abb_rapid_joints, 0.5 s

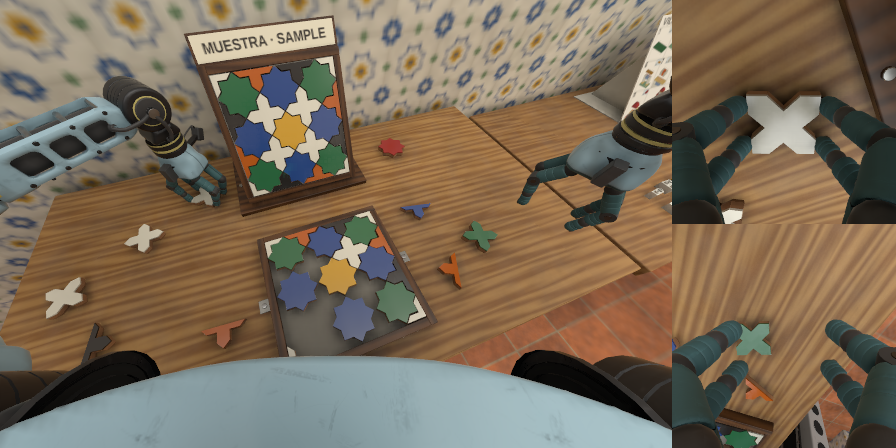R joints 112 89 -92 119 -80 107 -15, 364 -384 122, 0 0 -100, -70 -72 0, 62, tips 19 -39 131, 19 39 131, -19 39 131, -19 -39 131. L joints 90 65 -90 100 -90 90 -64, 479 316 18, 0 0 -100, -17 -99 0, 52, tips 19 34 131, 19 -35 131, -19 -35 131, -19 34 131. Torso joints 572. Base. Head 0 57. Camera 122 0 439, 54 0 -84, 0 -100 0
T_ROB_R: MoveAbsJ [111.9,89.5,-92.5,119.0,-80.0,106.6,-14.9], vmax, fine, tool0;
T_ROB_R: g_MoveTo 62.3;
T_ROB_R: Set_thumb [18.6,-39.3,131.2];
T_ROB_R: Set_index [18.6,39.3,131.3];
T_ROB_R: Set_middle [-18.6,39.3,131.4];
T_ROB_R: Set_ring [-18.6,-38.9,131.2];
T_ROB_L: MoveAbsJ [89.9,64.6,-90.1,100.4,-90.3,89.7,-64.0], vmax, fine, tool0;
T_ROB_L: g_MoveTo 52.2;
T_ROB_L: Set_thumb [18.6,33.7,131.4];
T_ROB_L: Set_index [18.6,-34.7,131.1];
T_ROB_L: Set_middle [-18.6,-34.7,131.4];
T_ROB_L: Set_ring [-18.6,33.8,131.4];
Set_torso [572.4];
Set_base [0.0,0.0,0.0];
Set_head [-0.1,57.3];

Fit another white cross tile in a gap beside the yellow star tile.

T_ROB_R: MoveAbsJ [111.9,89.5,-92.5,119.1,-80.0,106.6,-14.9], vmax, fine, tool0;
T_ROB_R: g_MoveTo 62.7;
T_ROB_R: Set_thumb [18.6,-38.6,131.2];
T_ROB_R: Set_index [18.6,38.9,131.3];
T_ROB_R: Set_middle [-18.6,38.8,131.4];
T_ROB_R: Set_ring [-18.6,-39.3,131.2];
T_ROB_L: MoveAbsJ [91.9,65.4,-88.7,102.0,-88.7,92.8,-61.6], vmax, fine, tool0;
T_ROB_L: g_MoveTo 35.3;
T_ROB_L: Set_thumb [18.6,25.0,129.4];
T_ROB_L: Set_index [18.6,-19.6,128.5];
T_ROB_L: Set_middle [-18.6,-19.5,128.3];
T_ROB_L: Set_ring [-18.6,19.7,128.4];
Set_base [0.0,-0.1,0.0];
Set_head [-0.2,57.3];
